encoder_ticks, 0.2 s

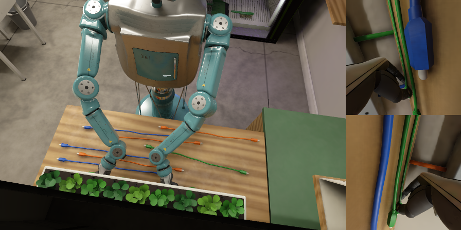R joints 78 5 -119 47 20 -66 52, 669 -218 11, 24 -80 -55, 96 27 2, 6, tips 14 31 124, 15 62 125, 6 44 74. L joints 76 1 -118 44 21 -67 51, 667 195 11, 23 81 -54, -96 27 -2, 6, tips 15 -31 124, 16 -62 125, 6 -44 74. Torso joints 305. Base. Camera 742 136 975, -44 -3 -90, -14 99 3
2931,2104,691,2588,2281,1293,2644,6,14,31,124,15,62,125,6,44,74,2918,2062,706,2549,2282,1282,2629,6,15,-31,124,16,-62,125,6,-44,74,305,0,0,2048

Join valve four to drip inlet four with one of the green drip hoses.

2930,2103,691,2586,2280,1296,2645,3,15,34,124,16,59,125,6,44,74,2916,2061,707,2546,2283,1283,2628,4,15,-34,124,16,-60,125,6,-44,74,304,0,0,2048
